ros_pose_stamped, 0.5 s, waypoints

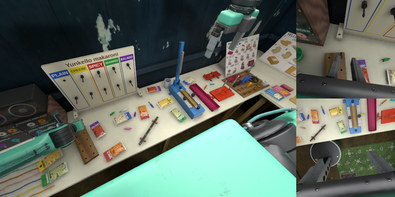R 395 -442 520, 0 0 -100, 1 -100 0, 110. L 590 197 128, 69 0 -73, 0 -100 0, 26. Base. Camera 135 -22 747, 57 -28 -78, -43 -90 1
right_pose: {position: {x: 0.3945, y: -0.4422, z: 0.5197}, orientation: {x: 1.000, y: 0.004, z: -0.001, w: 0.001}}
right_gripper: {position: 0.1100}
left_pose: {position: {x: 0.5897, y: 0.1974, z: 0.1282}, orientation: {x: 0.929, y: 0.000, z: 0.369, w: 0.002}}
left_gripper: {position: 0.0262}
base: {forward: 0.0000, left: 0.0000, turn_left: 0.000}

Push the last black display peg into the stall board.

right_pose: {position: {x: 0.3944, y: -0.4423, z: 0.5195}, orientation: {x: 1.000, y: 0.004, z: -0.002, w: 0.001}}
left_pose: {position: {x: 0.5899, y: 0.2103, z: 0.1002}, orientation: {x: 0.946, y: 0.000, z: 0.325, w: 0.001}}
